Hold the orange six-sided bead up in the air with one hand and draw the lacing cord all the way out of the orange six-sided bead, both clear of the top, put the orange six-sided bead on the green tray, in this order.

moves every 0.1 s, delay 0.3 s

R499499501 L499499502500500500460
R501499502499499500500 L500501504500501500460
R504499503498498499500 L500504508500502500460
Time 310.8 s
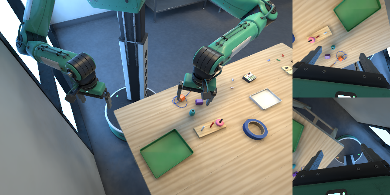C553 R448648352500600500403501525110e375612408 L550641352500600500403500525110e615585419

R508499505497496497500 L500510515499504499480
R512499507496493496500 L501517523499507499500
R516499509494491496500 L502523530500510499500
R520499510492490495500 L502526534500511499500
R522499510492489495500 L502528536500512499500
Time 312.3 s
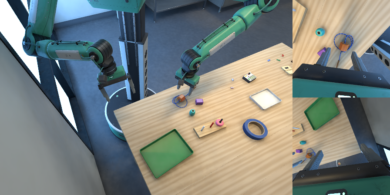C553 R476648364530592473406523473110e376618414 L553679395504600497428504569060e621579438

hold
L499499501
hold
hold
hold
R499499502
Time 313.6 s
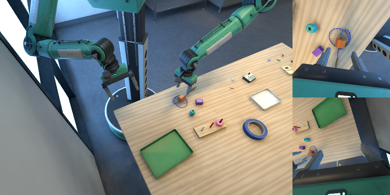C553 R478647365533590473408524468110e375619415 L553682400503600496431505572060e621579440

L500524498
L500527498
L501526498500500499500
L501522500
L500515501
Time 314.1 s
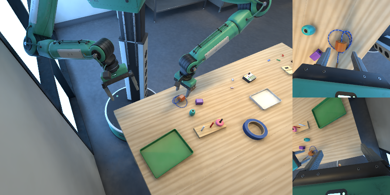C553 R478647365533590473408524468110e375619415 L553691398503600497432505573060e617588443

L500510501
L500505500
L499502501
L499500501
hold
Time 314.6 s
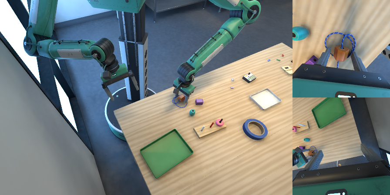C553 R478647365533590473408524468110e375619415 L554701398504600497432505573060e614594445

hold
hold
R501499502499499500460 L500499501500500500460
R504499503498498499460 L500499501500500500460
R507499505497496498460 L499499501500500500460
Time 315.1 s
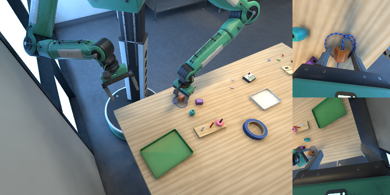C553 R478647365533590473408524468110e375619415 L554702398504600497432505573060e614594445

R510499507496494497480e499499499 L499499501500500500490
R514498508495493496500 L499499501500500500490
R516498509494492496500 L499498501500500500490
R520498511493490495500 L500495501
R522498511492489494500 L500490501
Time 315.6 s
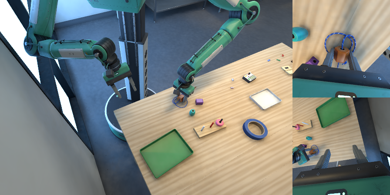C553 R482647367538587470412525460065e375619415 L554702398504600497432505573039e614594445

R522498512492488494500 L499483501499501501500
R522498512492488495500 L499476500499503502500
R522497512492489494500 L499469499499505503500e513473491
R522498512492489494500 L499465498499507504500
R522498512492489494500 L499461498498509506500
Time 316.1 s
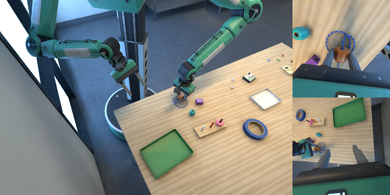C553 R494647373553579468424526440065e377621417 L554696398503600496433505574039e617588443

R521498513492489494500 L499459497497511507500
R518498511493490495500 L498463497498512507500
R516498510494491496500 L497468497498512507500
R516498510494491496500 L497469496497512508500e489429433
R518498511493491495500 L497466497498513508500e480425434
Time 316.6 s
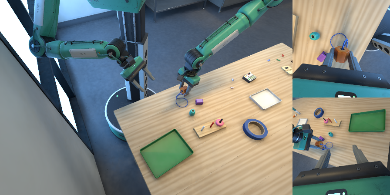C553 R507646379567567470442523422065e380622417 L554676396492599493446502584039e625561428

R519497512492490494500 L498462497498514509500e475430451
R520498514492489495500 L499460497497514509500e477437472
R521497514492489495500 L499459499497514509500
R522497514492488494500 L499459498497515510500
R521497513493489494500 L499460498497515510500
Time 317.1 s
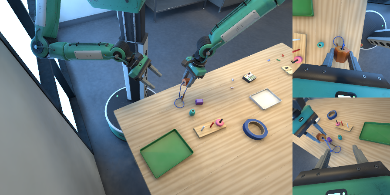C553 R517645384578557475459516410065e383621415 L552657393475596492469499595039e615523401

R519498512493490495500 L499462497497514509500
R517498511493490496500 L499466497497513508500
R513498509495492497500 L498473499498510506500
R510498507496494497500 L498479500499508505500
R506499506497496498500 L499486500499506504500
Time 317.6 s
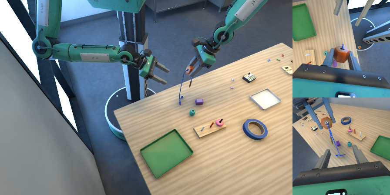C553 R529644391587546485480505402065e389618409 L552636391457590496496502600039e606497403

R504499504498498499500 L499491500499503502500
R502499503499499499500 L499495501
hold
hold
hold
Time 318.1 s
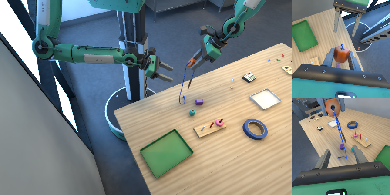C553 R534644393590542490489499401065e391616407 L552627391450587500507504600039e603490405

hold
hold
hold
hold
hold
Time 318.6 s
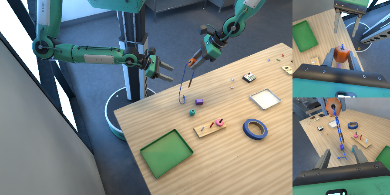C553 R534644393590542490489500401065e391616407 L552627391450587500507504600039e603490405

hold
hold
hold
hold
hold
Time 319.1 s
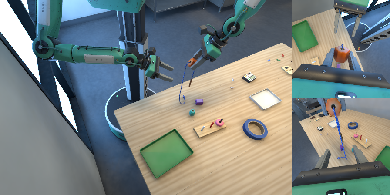C553 R534644393590542490489500401065e391616407 L552627391450587500507504600039e603490405

hold
hold
hold
hold
R504501501
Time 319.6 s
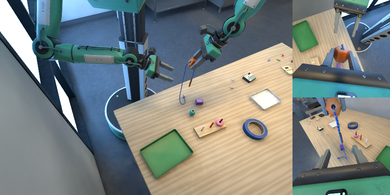C553 R534644393590542490489500401065e391616407 L552627391450587500507504600039e603490405

R509503500
R518507499
R525510498
R528511498
R527511498
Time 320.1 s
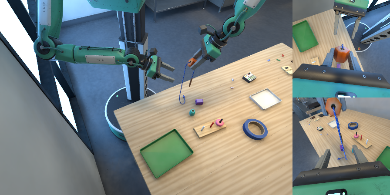C553 R537645393590541490489500401065e396617406 L552627391450587500507504600039e603490405

R519508499
R511505500
R504501501
hold
R499499501
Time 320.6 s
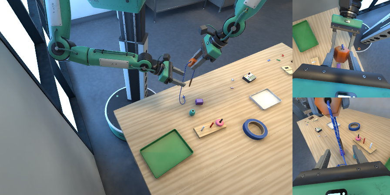C553 R550651391590542490489500401065e409617406 L552627391450587500507504600039e603490405

hold
hold
hold
R499498501500500500460
R499498502500500500460
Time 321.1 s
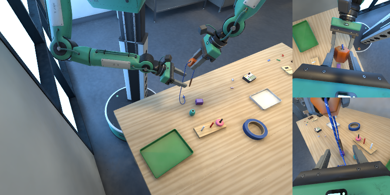C553 R551652391590542490489500401065e409617406 L552627391450587500507504600039e603490405

R499499502500500500460
R499500501500500500463
hold
hold
hold
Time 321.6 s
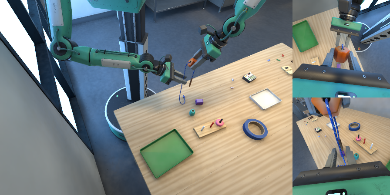C553 R551652391590542490489500401008e409617406 L552627391450587500507504600039e603490405

hold
hold
hold
R499498502 L499499501500500501500
R497496502 L499500501500500502500
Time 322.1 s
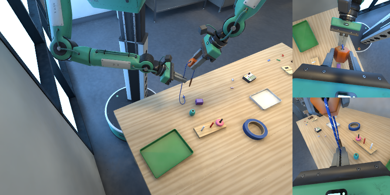C553 R551652391590542490489500401003e409617406 L552627391450587500507504600039e603490405

R495494502 L499502502500500504500
R493492501500501500500 L498504502500500507500
R491489501 L498505502501500510500
R489486502e489496495 L498507501501500512500
R488482502500501500500e488495495 L498508501501500514500
